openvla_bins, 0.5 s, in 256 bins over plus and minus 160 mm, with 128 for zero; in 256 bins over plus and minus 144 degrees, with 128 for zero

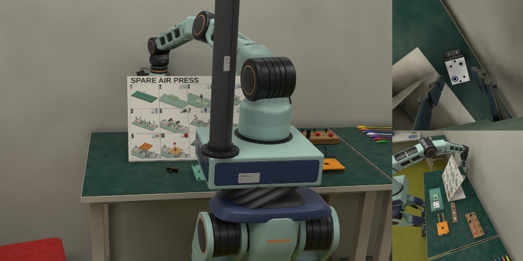R -143 -47 1878, -3 94 33, 18 -32 93, 70. Base. Camera 649, 3 -94 -33

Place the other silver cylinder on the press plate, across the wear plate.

128 152 136 128 128 128 130 128 128 128
